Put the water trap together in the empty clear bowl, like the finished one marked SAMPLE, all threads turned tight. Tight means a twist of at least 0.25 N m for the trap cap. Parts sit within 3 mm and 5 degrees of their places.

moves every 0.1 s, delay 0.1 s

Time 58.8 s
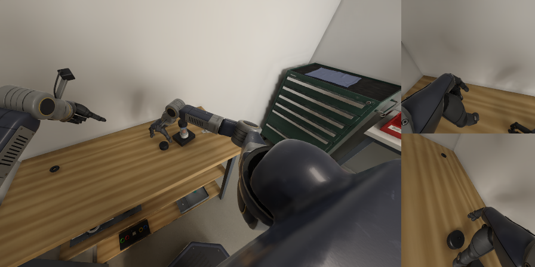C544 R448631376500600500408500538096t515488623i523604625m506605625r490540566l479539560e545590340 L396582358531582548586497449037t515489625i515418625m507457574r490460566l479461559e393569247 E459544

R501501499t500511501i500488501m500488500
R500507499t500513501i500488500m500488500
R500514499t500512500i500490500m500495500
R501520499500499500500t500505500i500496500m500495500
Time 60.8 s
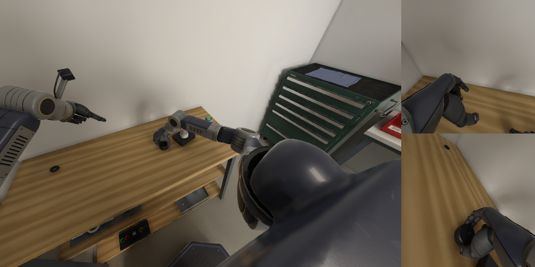C544 R448646376500600500407500537043t515517624i524575625m506575625r490540565l479539559e545596337 L396582358531582548586497449037t515489625i515418625m507457574r490460566l479461559e393569247 E459544

Rt503533491i498481496m500483495r500500497l501500497
Rt503533490r500500497
Rr500500497l501501498
Rr500500497l500500498
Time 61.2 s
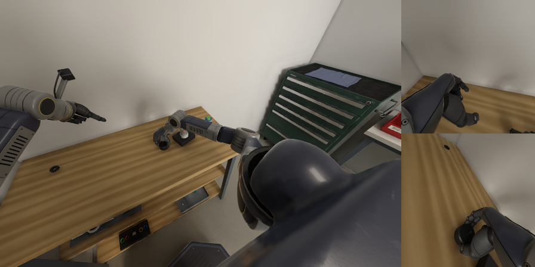C544 R448645376500600500407500537042t515518624i525574626m506575625r490540561l479539555e545596337 L396582358531582548586497449037t515489625i515418625m507457574r490460566l479461559e393569247 E459544

hold
Rr500501497l500500498
hold
hold
Rt504533490r500501499l500501499
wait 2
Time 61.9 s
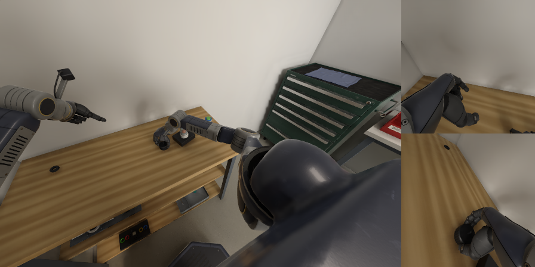C544 R448645376500600500407500537042t515518624i525574626m506575625r490541557l479540552e545596337 L396582358531582548586497449037t515489625i515418625m507457574r490460566l479461559e393569247 E459544

R500497499r499501499l500501499
R500494499
R500485499
R501475500
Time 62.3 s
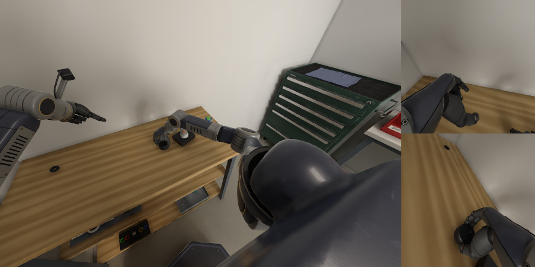C544 R448645376500600500407500537042t516518624i525575626m506575625r490542556l478541551e545596337 L396582358531582548586497449037t515489625i515418625m507457574r490460566l479461559e393569247 E459544

R505464502
R508457503
R509451505e503475509
R509449506e502471510
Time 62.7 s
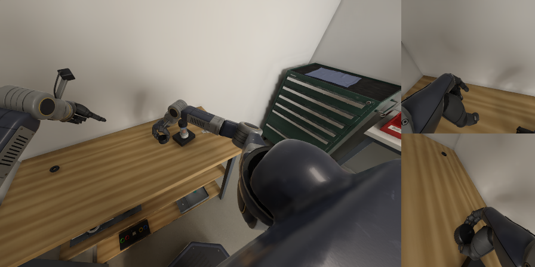C544 R450630378500600500407500537042t516518624i525575626m506575625r490542556l478541551e546590339 L396582358531582548586497449037t515489625i515418625m507457574r490460566l479461559e393569247 E459544

R511449507e503473508
R514451509500499499500e502476506
R523459514e505480504
R531470520500499500500e511485501
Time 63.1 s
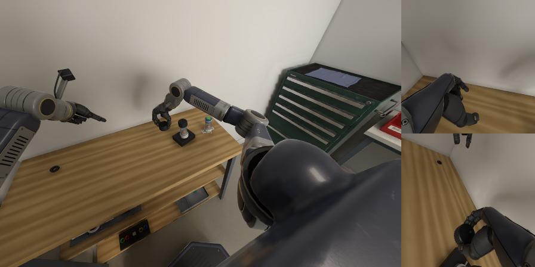C544 R455609381500600500407500537042t516518624i525575626m506575625r490542556l478541551e548579343 L396583358531582548586497449037t515489625i515418625m507457574r490460566l479461559e393570247 E459544

R538483526e514493498
R541492529500499500500e513497497
R543498529500498500500e513499496
R542500529e510498497
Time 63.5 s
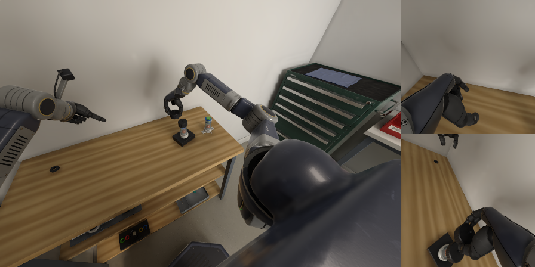C544 R471600392500600500407500536042t516518624i525575626m506575625r490542556l478541551e555575342 L396582358531582548586497449037t515489625i515418625m507457574r490460566l479461559e393569247 E459544

R542503529500499500500
R540507527
R536518524500499499500
R530527520
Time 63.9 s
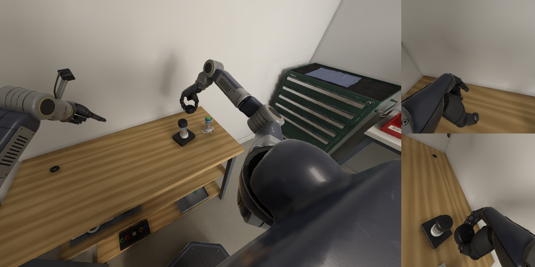C544 R489602405500600500406500534042t516518624i525575626m506575625r490542556l478541551e559575341 L396582358531582548586497449037t515489625i515418625m507457574r490460566l479461559e393570247 E459544

R521528514501499500500
R514523509
R508514504e499502500
R503506500
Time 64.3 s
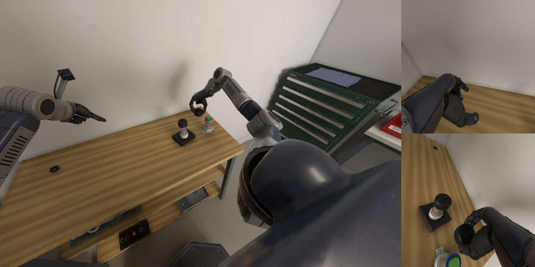C544 R499614413500600500405500532042t516518624i525575626m506575625r490542556l478541551e558579339 L396583358531582548586497449037t515489625i515418625m507457574r490460566l479461559e393570247 E459544

R501501499
hold
hold
hold
hold
